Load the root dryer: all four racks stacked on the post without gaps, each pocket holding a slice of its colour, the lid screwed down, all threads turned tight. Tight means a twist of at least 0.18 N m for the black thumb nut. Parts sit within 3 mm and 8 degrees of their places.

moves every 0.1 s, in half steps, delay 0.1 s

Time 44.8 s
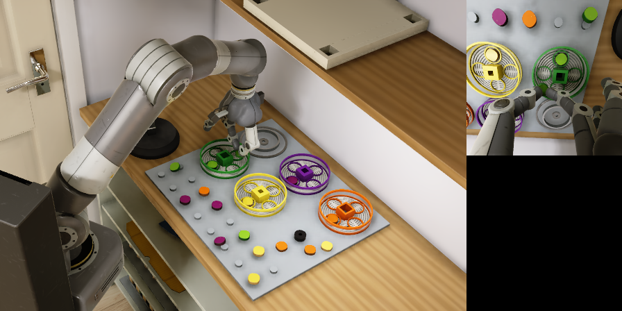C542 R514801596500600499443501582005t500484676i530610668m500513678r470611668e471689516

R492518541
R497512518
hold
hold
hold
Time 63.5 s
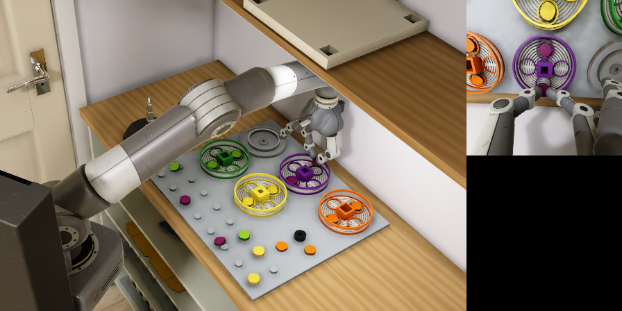C542 R566803591500600500443500582006t500484675i530610668m500513678r470611668e495716525

R499520502
R500540503
R500536503
R499520502
R498510499t500501500i500504497m500498499r500503498e506506495
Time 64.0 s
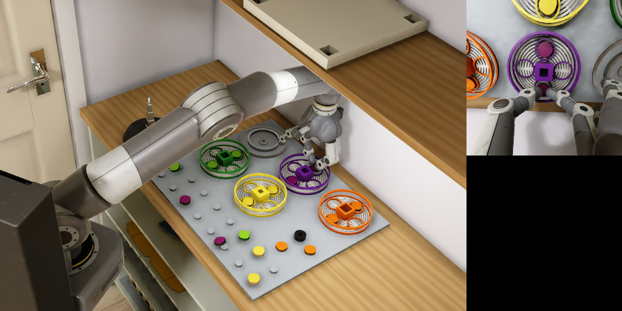C542 R566810591500600500443500582006t500484675i530610668m500513678r470611668e496718525

Rt500498500i500510493m500502500r500509493
Rt500496500i500513490m500504500r500513490
Ri500511491m500505500r500511491
hold
hold
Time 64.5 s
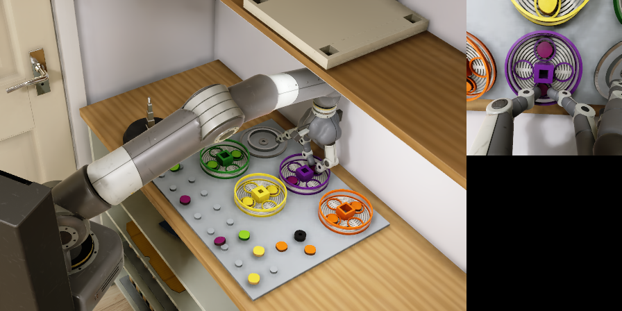C542 R566811591500600500443500582012t500481676i530622659m500516678r470622659e497719524

R500492500
R498480499500502500500
R494464485500510500500
R486456469500520500500
R475460444500528500500
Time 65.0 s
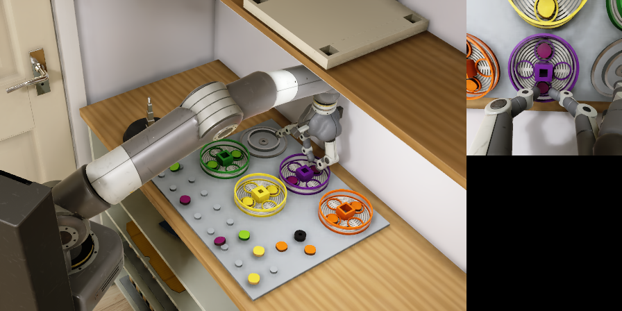C542 R565807590500600500445500584015t500480676i530625657m500518678r470624657e496716523

R465472424500532500500
R462484411499534502500
R462494411499536502500
R461500413499534502500e461450443
R459498412500534503500
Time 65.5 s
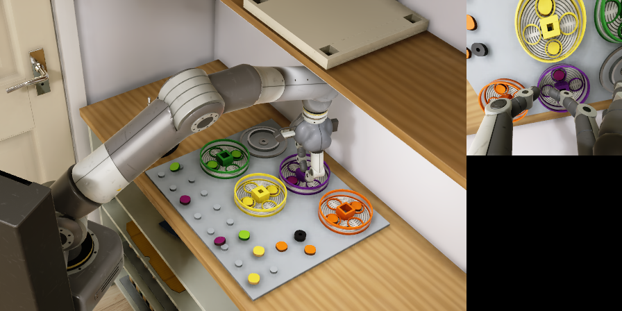C542 R557800572501600500470500595015t500480676i530625657m500518678r470624657e485698508

R460498410502534501500
R462500411499534502500
R461500413499534502500
R462500414499534502500
R462500411499534502500
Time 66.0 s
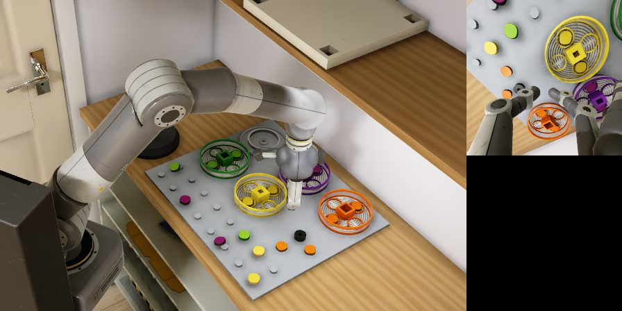C542 R545800545501600501507499600015t500480676i530625657m500518678r470624657e471686496

R462500411499534502500
R462500411499534502500
R462498411500534500500
R461498413500534500500
R461500413499536502500
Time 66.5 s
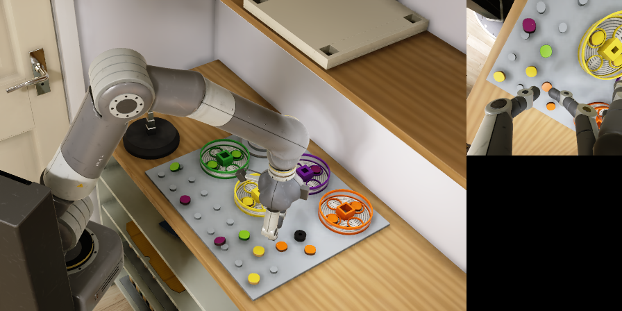C542 R534800520501600500540499592015t500480676i530625657m500518678r470624657e455677491

R462506414499534502500e462488487
R466512422499530502500
R475518444499524502500
R487520470499516502500
R496514489
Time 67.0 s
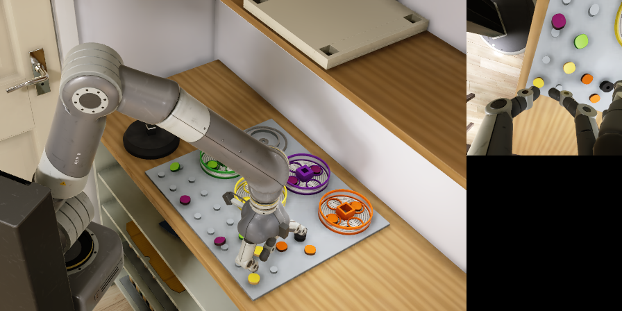C542 R524802498501600500565499576015t500480676i530625657m500518678r470624657e446674488

R498506496
hold
hold
R499516504
R496534505t500504500m500497500
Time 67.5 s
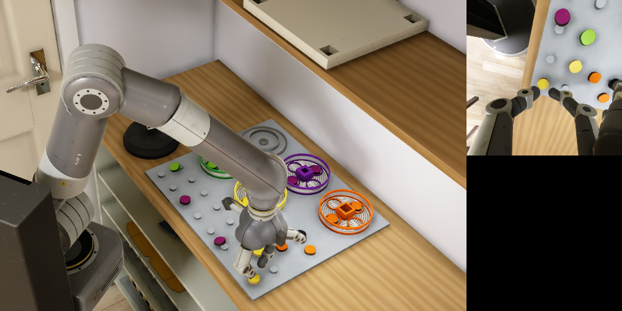C542 R523804497500600500568500574015t500480676i530625657m500518678r470624657e446674488

R498534503m500496500
R500522500t500504500
Rt500504500m500496500
R500504500t500504500m500501500
Rt500504500
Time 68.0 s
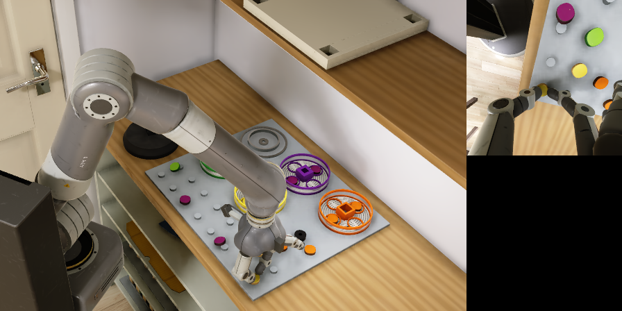C542 R523811497500600500568500574009t500484676i530625657m500515678r470624657e450676487

Rt500501499i500498502m500496498r500498502
R500504500t500501499i500494505m500494498r500495504
R502496501i500493506r500494505
R500484503501502498500i500492506r500493506
R502466514501506498500i500492506r500494504
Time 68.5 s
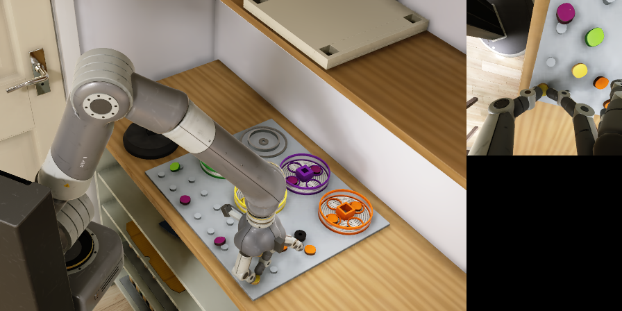C542 R523810497500600500568500574005t500485675i530620661m500513677r470621660e450676487

R506454532500508500500i500493505r500494505
R513460560500510500500r500494504
R516472582500512500500i500497502r500496503
R517484593500514500500
R518494596500514500500
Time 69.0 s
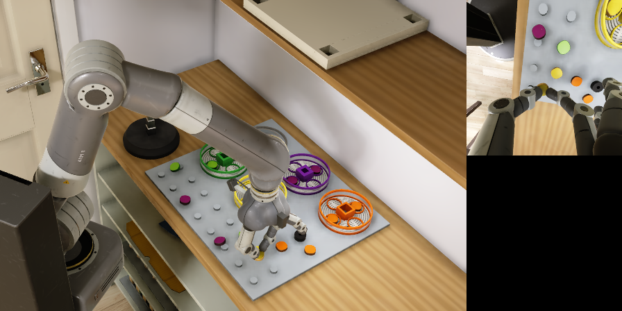C542 R525801510500600500574500567005t500484675i530612667m500513677r470612667e447674492

R518500596500512500500r500499501e538514513
R518500596500512500500
R516500595502514501500
R516502595503512500500
R519504592501512498500
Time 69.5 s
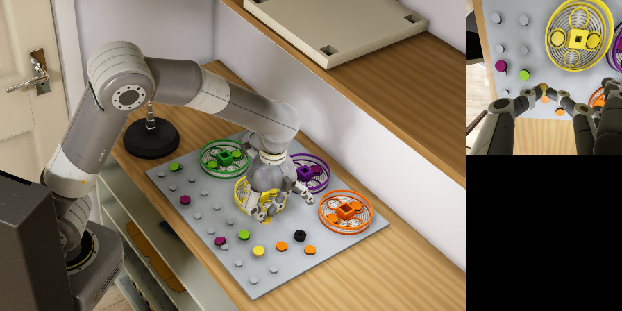C542 R530800534500600499581501558005t500484675i530611667m500513677r470611668e457678497

R516508582501512498500
R511514558501508498500
R506518535501506498500
R502512514
hold
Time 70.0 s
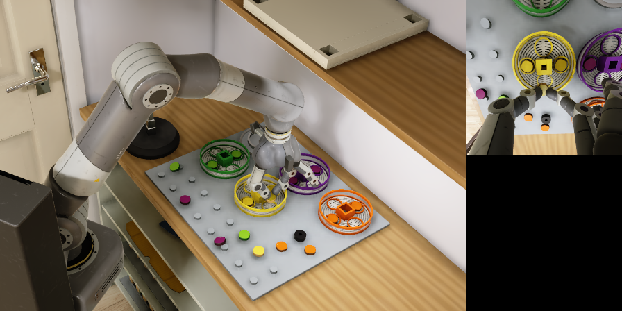C542 R534803556500600499587500549005t500484675i530611667m500513677r470610668e467683505

hold
R500500500
hold
R499510502
R500530503
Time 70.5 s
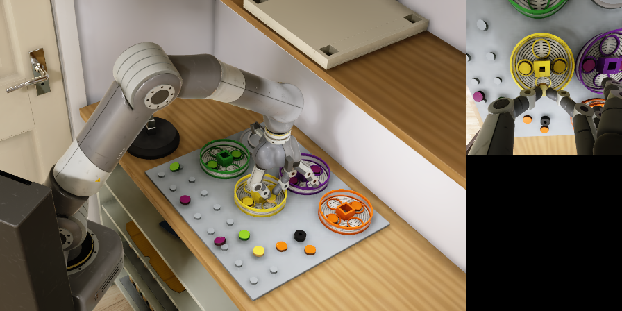C542 R535804556500600500587500549005t500484675i530611667m500513677r470610668e467684505

R502538504
R500528503
R497514500i500501500m500498500r500501499
R498506499t500499500i500506496m500501500r500507495
Rt500496501i500511491m500504501r500512491
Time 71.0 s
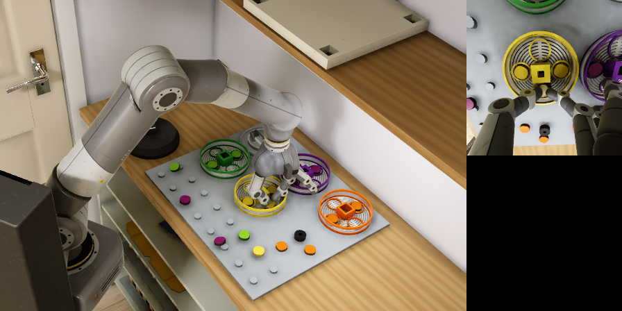C542 R534811557500600500587500549005t500484675i530611667m500513677r470610668e470686506

Rt500495501i500512490m500505501r500513490
hold
hold
hold
R500492500
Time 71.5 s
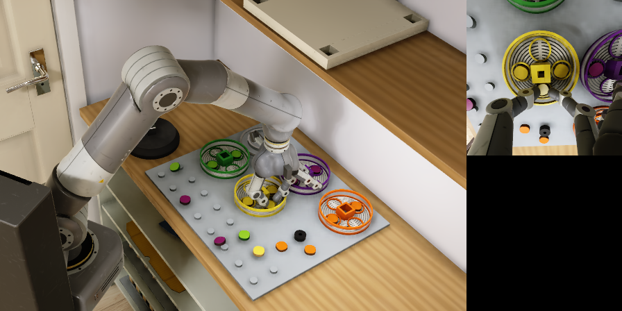C542 R535811557501600500587500549014t500480676i530624657m500517678r470625657e470686506

R500480497
R496464485500498500500e482486481
R491454466500496500500
R488460436500494500500
R485474414500494503500
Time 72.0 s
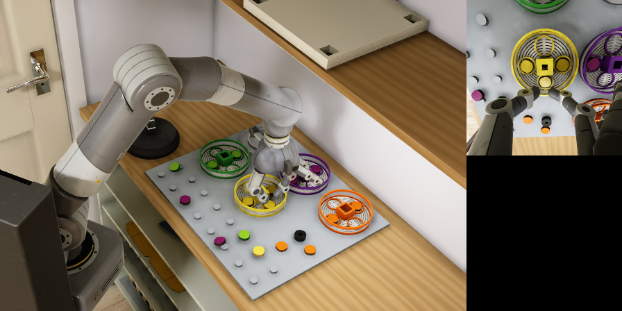C542 R534805555501600500587499550014t500480676i530625657m500518678r470625657e466683503

R483488402500494503500
R483496400499494502500
R481504406499494502500
R483510412500494500500
R490518437500496500500
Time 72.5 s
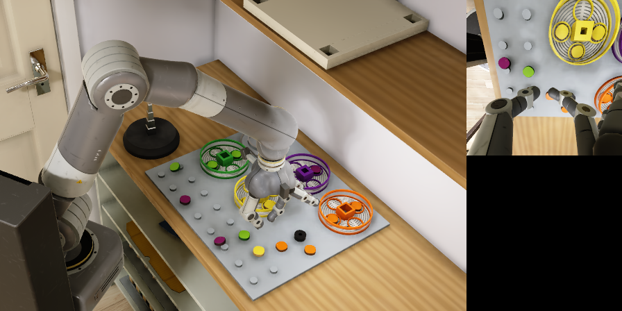C542 R529800530500600500584500555015t500480676i530625657m500518678r470625657e453676495

R494522465497498500500
R497516488497498500500
hold
hold
hold
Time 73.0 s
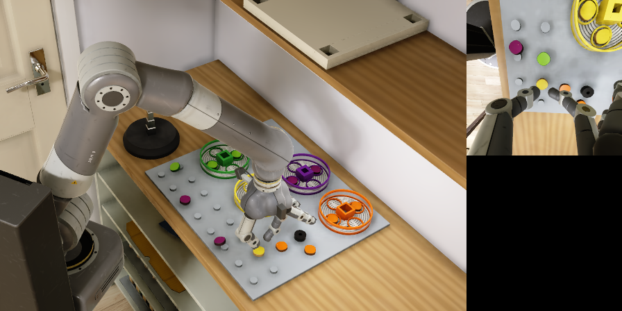C542 R527804518500600500582500558015t500480676i530625657m500518678r470625657e452676493

R500518500
R498534499t500505500m500496500
R500534500m500495500
R500522500t500506500m500495500
R499510502t500506500m500495500
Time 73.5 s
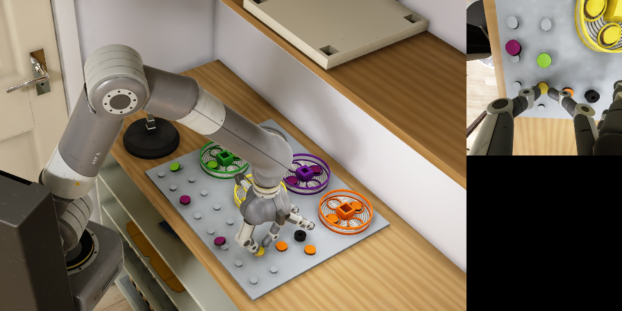C542 R527810518500600500582500558009t500482676i530625657m500515678r470625657e455677493

R500506500t500502500i500499501m500497499
Rt500502499i500495504m500495498r500497503
Ri500493506r500495504
R500506500i500493506r500494505
R500498500i500494505r500495504
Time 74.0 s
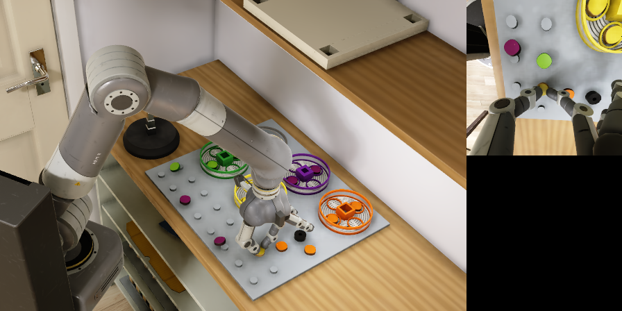C542 R527810518500600500582500558006t500484676i530621660m500514678r470622659e456677493

R500486503i500493505r500494505
R498466519i500494504r500494504
R496450539500498500500
R494458571i500498502e489496512
R493474595500498500500r500497502e508502516
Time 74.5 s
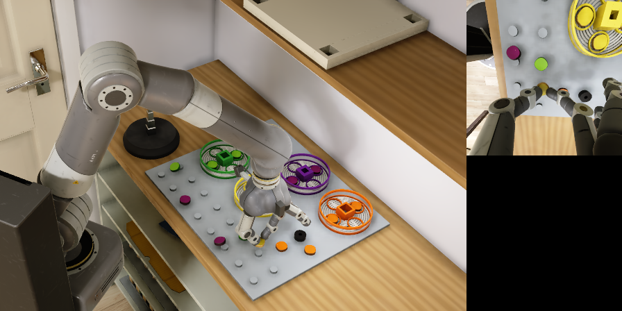C542 R526805521500600500582500558006t500484676i530612666m500514678r470614666e452676494

R493488602
R492494607502496501500
R491498608
R492502607500498500500i500501499
R490504603500498500500
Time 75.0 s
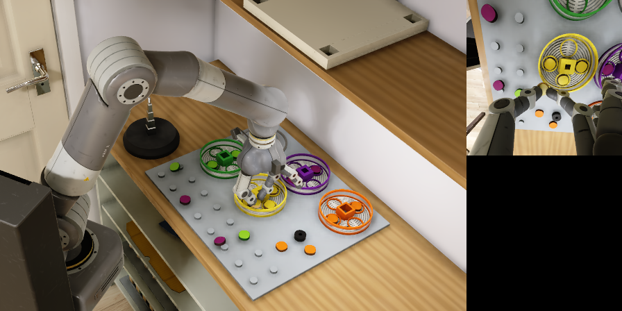C542 R525800548500600500580500560006t500484676i530611668m500514678r470610668e457678501

R492508597501496498500
R495514569i500499501
R496518542
R500512517
Ri500501499
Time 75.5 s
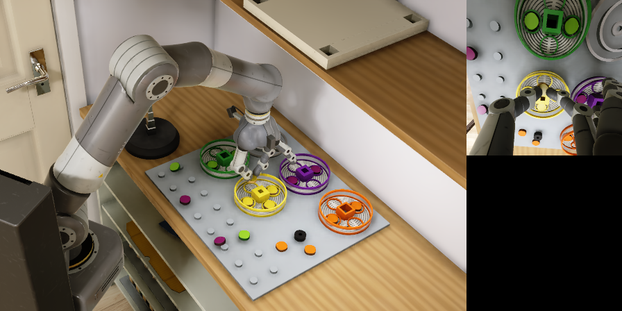C542 R523803573500600499579500562006t500484676i530612668m500513678r470610668e465683511

hold
R498500499
R500504500i500499500
R501522498
R501538498e523516500
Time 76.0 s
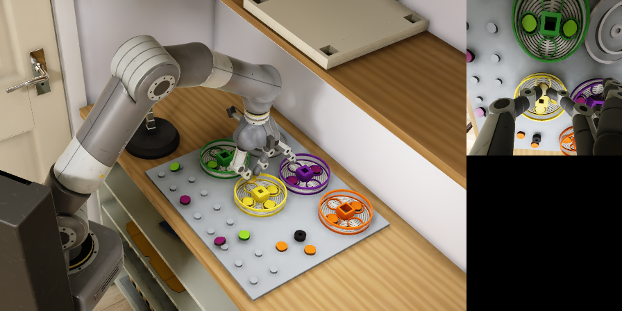C542 R523804573500600500579500562006t500484676i530612667m500513678r470610668e465684511

R501534498e521514498
R501520498m500496498e512508501
R500508500t500501499i500504498m500498499r500504497e505502504
Rt500498500i500509493m500502500r500510493
Rt500496500i500512491m500504500r500513490
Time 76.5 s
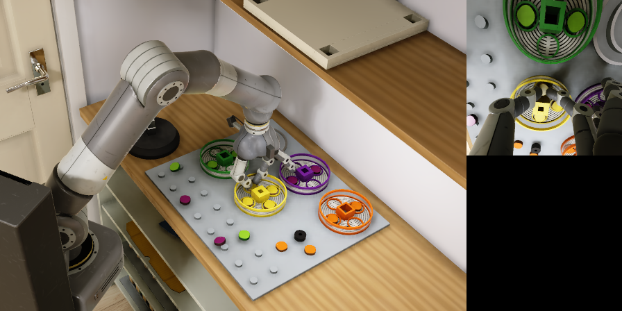C542 R523811573500600500579500562006t500484676i530611667m500513678r470611668e470686511

R499500502t500496500i500510492m500505500r500511491
Rr500506495
R500500500m500502500
Ri500501499
R500490500
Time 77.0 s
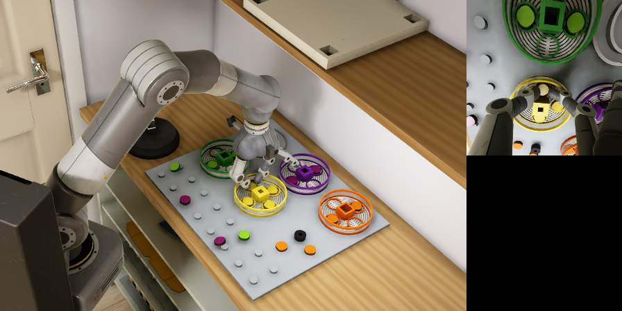C542 R523811573500600500579500562015t500480676i530624658m500518678r470625657e469686511

R500480497
R497464480500498500500
R496454459
R493460430500498500500
R488474406499496502500
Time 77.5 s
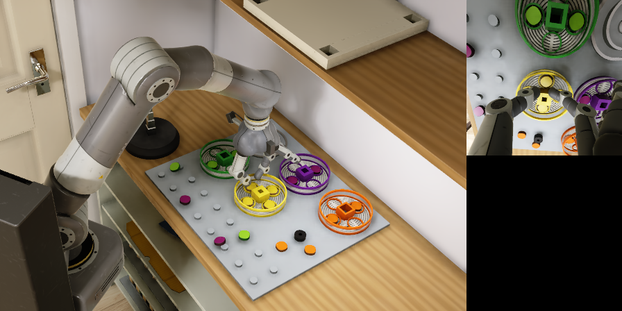C542 R523804569501600500578499562015t500480676i530624657m500518678r470625657e464682508

R488488396
R489496394499498502500
R491504396499496502500
R489510404
R492518431
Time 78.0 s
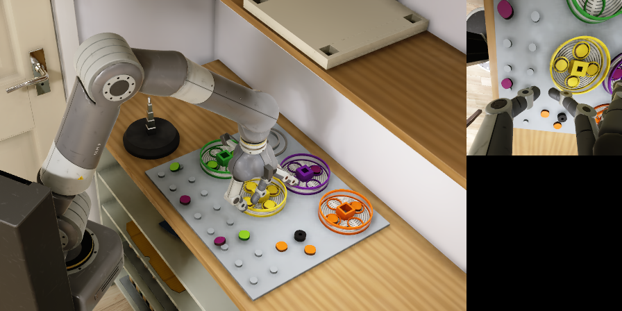C542 R520800543500600500576500565015t500480676i530624657m500518678r470625657e450675498

R496522459500498500500
R499516484
hold
hold
hold
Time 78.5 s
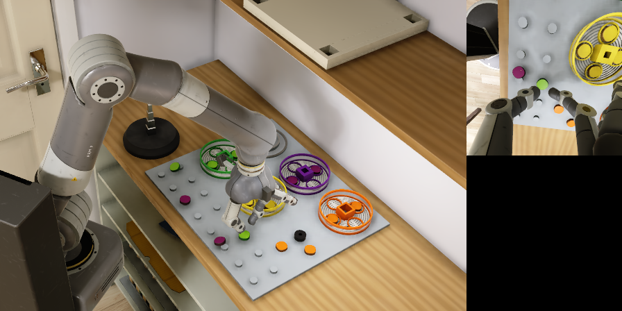C542 R518804530500600500575500566015t500480676i530624657m500518678r470625657e448674496

R498518499
R497534500t500504500m500496500
R499534502t500505500m500495500e528510493
R500522500m500495500e520508493
R500510500t500505500m500495500e508504499
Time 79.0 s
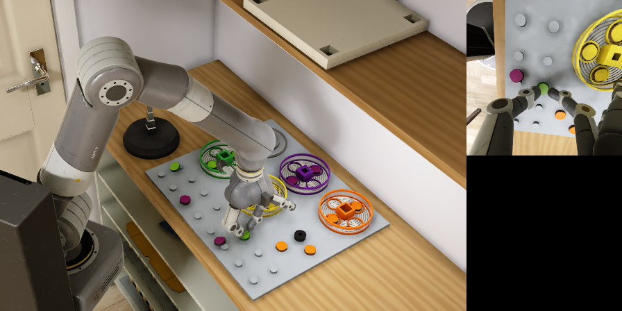C542 R518810530500600500575500566010t500482676i530624657m500516678r470625657e452676495

Rt500504500m500499500
Rt500504500
Rt500501499i500499501m500496498
R500504500500500500500t500502499i500494505m500494498r500497503
R502498501i500493506r500495505
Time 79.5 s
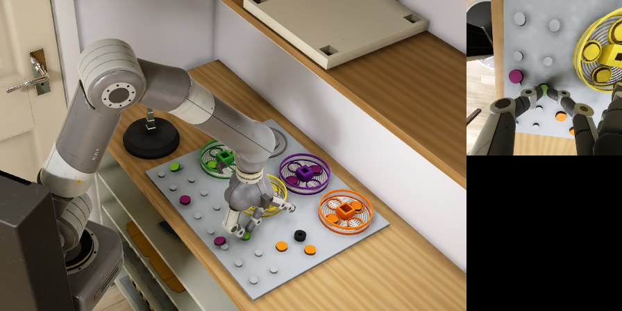C542 R518811530500600500575500566006t500485676i530624657m500515678r470625657e453676495

R500486503i500492506r500494505
R499466514500502500500i500493506r500495504
R496452532i500494505
R491460561500502500500i500495503
R489472584i500501499r500502498
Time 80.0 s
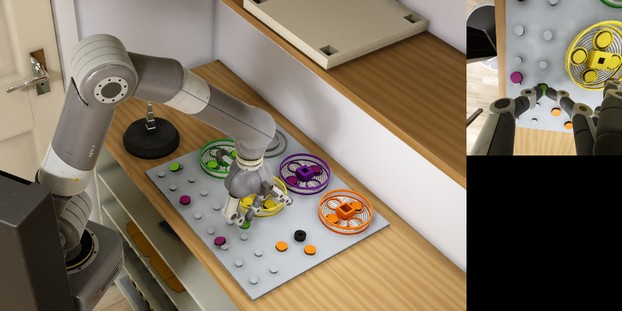C542 R517803535500600500576500565004t500485676i530614666m500512678r470614666e449675497

R489486594500502500500i500501499
R489494597i500499501
R489498597500502500500
R487500598
R487502598502502501500i500499500r500505496e537520530
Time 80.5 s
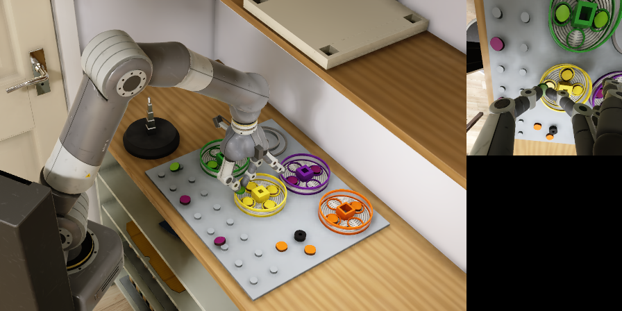C542 R514800562500600499577501564004t500485676i530612667m500512678r470611668e454677504

R488502596e536522532
R489504592501502498500e531524538
R489508584501502498500
R491514561
R496518535
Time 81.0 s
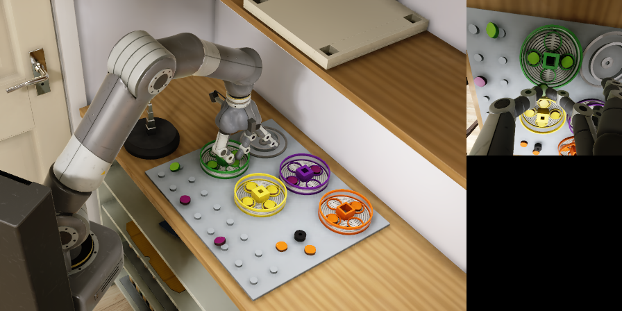C542 R511801586500600499578501562004t500485676i530611667m500512678r470612667e463684515

R499512514
hold
R500500500
hold
R500502500
R499520502
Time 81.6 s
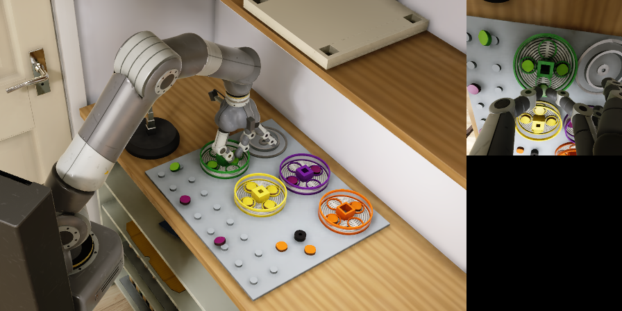C542 R511804590500600500578500562004t500485676i530611667m500512678r470612667e466686518

R498536503500502500500
R499532504
R499520502t500502499r500505496
Rt500500499i500503498m500498499r500508493
R500502500t500497500i500509493m500503500
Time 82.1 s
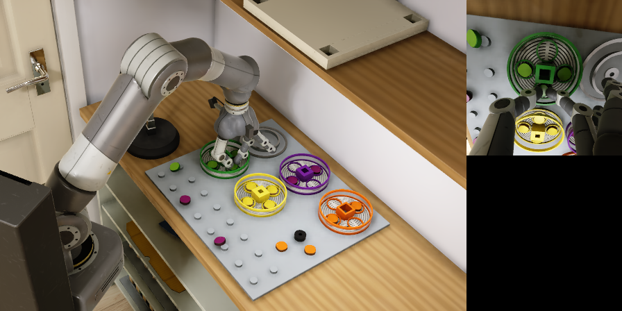C542 R511811591500600500579500561004t500485676i530611667m500512678r470612667e468688520

Rt500495500i500512491m500505500r500507495
Rm500506500
Ri500506495r500505496
Rr500506494
Rr500506495
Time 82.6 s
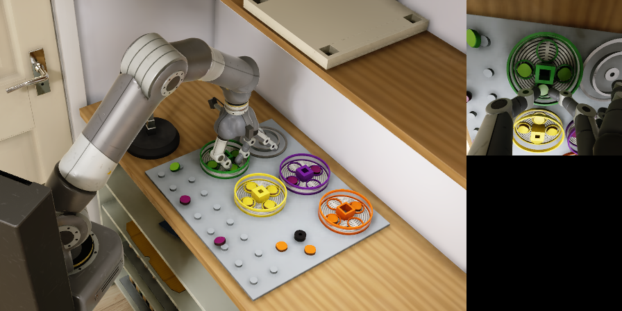C542 R511811591500600500579500561014t500480676i530623658m500518678r470619662e468688520

R500492500i500501499
R497480500
R480464497503500492500
R458454496506500485500
R425460493507500480500
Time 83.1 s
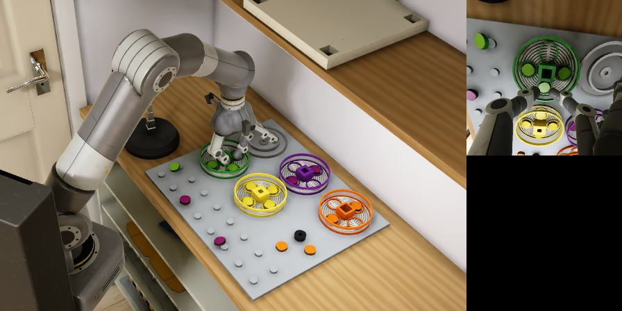C542 R508805591504600502579496561015t500480676i530624657m500518678r470625657e464685518

R402476494507500478500
R393488492505500476500
R392496491507500478500
R394506491507500478500
R402514491507500478500
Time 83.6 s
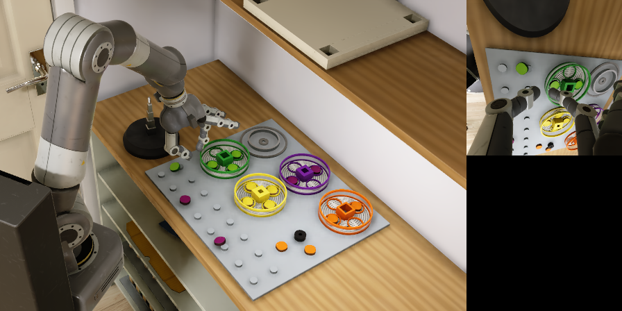C542 R481800589526596509576474560015t500480676i530624657m500518678r470625657e436673512

R430520497506500485500
R461524498504500491500
R486518499
R496508499500500500500
R500500500
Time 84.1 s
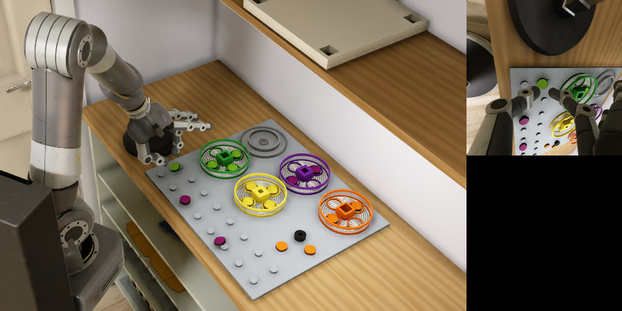C542 R467805588537592512572463559015t500480676i530624657m500518678r470625657e427671511

hold
hold
hold
R508518503502500501500
R516536505t500504500m500497500
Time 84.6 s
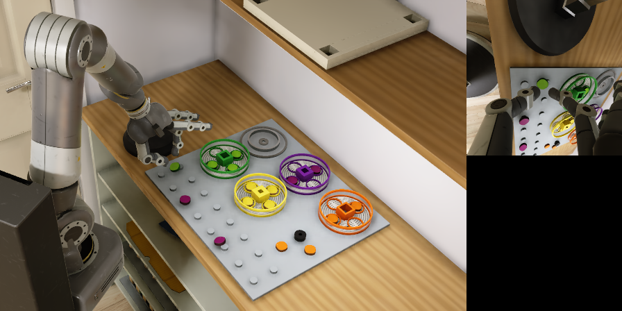C542 R467805589537592513572463559015t500480676i530624657m500518678r470625657e427672511

R514536505502500501500t500505500m500496500
R508522503m500496500e525506514
R502508501t500505500m500496500
Rt500504500m500495500
Rt500499500
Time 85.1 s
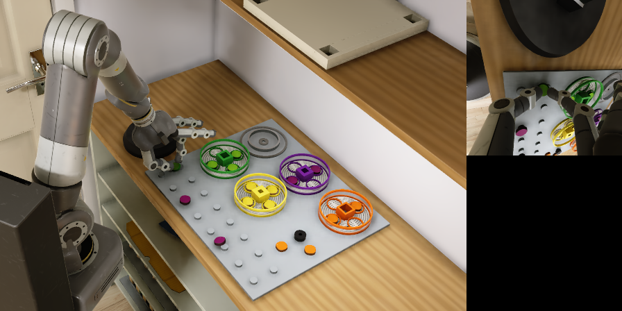C542 R470811589536592514572463559007t500485676i530624657m500515678r470625657e434673516

R503504500m500494500
R503502500m500493500
R498496499m500493499
R497486498499500502500t500501499m500496498
R508468503500504507500t500504499i500497503m500495497r500497502
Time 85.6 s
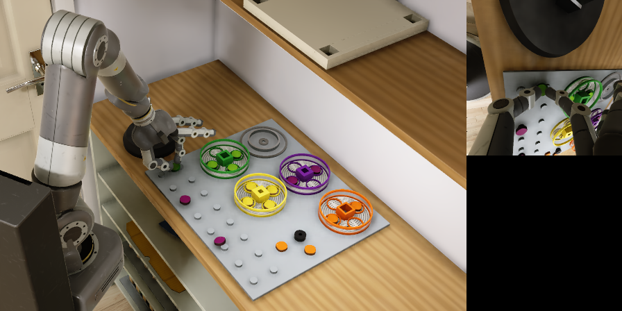C542 R470811589536592514572463559005t500483676i530624657m500511679r470625657e433673515

R523452512498510516500i500495504r500495504
R547456528496514522500i500494505r500494505
R567468541495516526500i500493506r500492506
R580484547494516525500i500494504r500492506
R583494550494516525500i500494505r500493505
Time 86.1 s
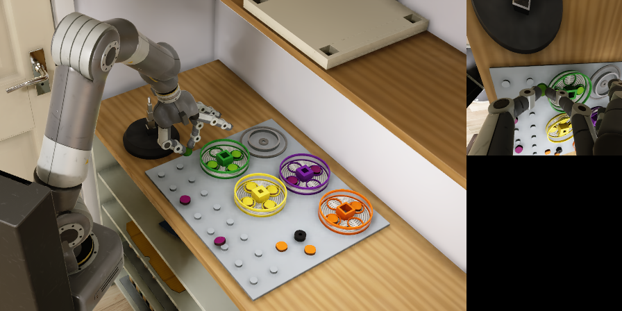C542 R479801595522597508582477552005t500483676i530619662m500511678r470618662e439674514

R578502546495516524500i500494504
R572508541494514521500e590552540
R550516530494512515500
R528520516496508509500
R510510507
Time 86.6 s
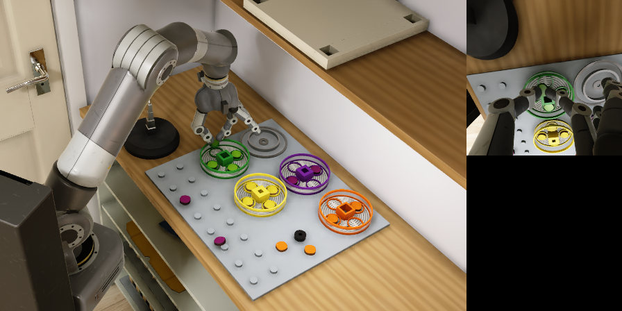C542 R499803607500600499592500540005t500483676i530611667m500511678r470612667e463687525

hold
R500500500
hold
R500504500
R503520502
